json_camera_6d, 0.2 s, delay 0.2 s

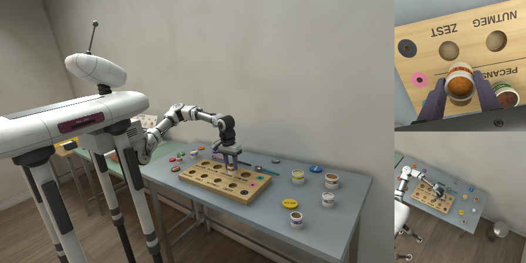R 168 172 1107, 16 94 30, -73 -10 68, 39. Base. Camera 649, -16 -94 -31
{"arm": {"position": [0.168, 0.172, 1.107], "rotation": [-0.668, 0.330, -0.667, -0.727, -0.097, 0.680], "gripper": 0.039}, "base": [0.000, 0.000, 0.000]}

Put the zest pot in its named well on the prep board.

{"arm": {"position": [0.166, 0.217, 1.089], "rotation": [-0.669, 0.326, -0.668, -0.726, -0.095, 0.681], "gripper": 0.029}, "base": [0.000, 0.000, 0.000]}
